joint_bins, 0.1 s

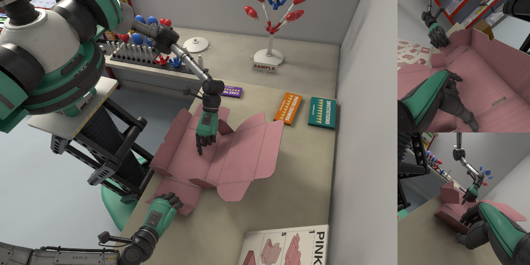R joints 51 61 -79 82 -33 59 70, 407 -196 45, 0 44 -90, -3 90 44, 24, tips 15 26 124, 21 65 125, 4 65 125, -12 64 122, -28 67 109. L joints 31 39 -47 93 78 -64 -61, 418 101 12, 2 -2 -100, -2 100 -2, 75, tips 14 17 120, 15 -102 125, 6 -44 74, -10 -40 66, -22 -39 59. Torso joints 309. Base. Camera 670 -374 773, -30 53 -79, 92 37 -11

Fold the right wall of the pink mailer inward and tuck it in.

128 128 128 128 128 128 128 49 128 129 128 128 127 128 128 127 128 128 127 128 128 126 128 128 128 128 128 128 128 128 161 128 128 128 128 128 128 128 128 128 128 128 128 128 128 128 128 128 128 128
